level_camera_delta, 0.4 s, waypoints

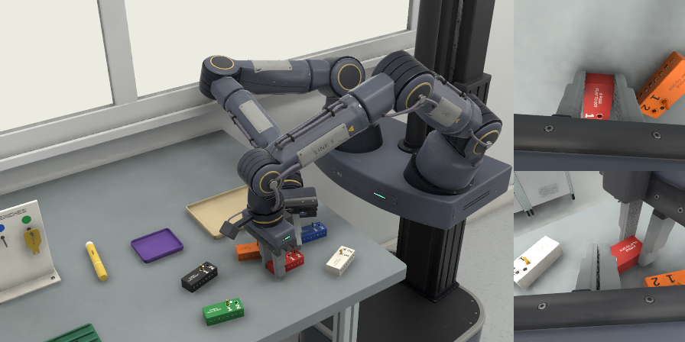R 56 742 985, 8 37 -93, -100 1 -8, 1. L 12 769 947, 9 99 6, -57 0 82, 29. Camera 784, -1 50 86, 100 3 0

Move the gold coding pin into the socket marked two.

R500508500501500500499 L500501500500500500471
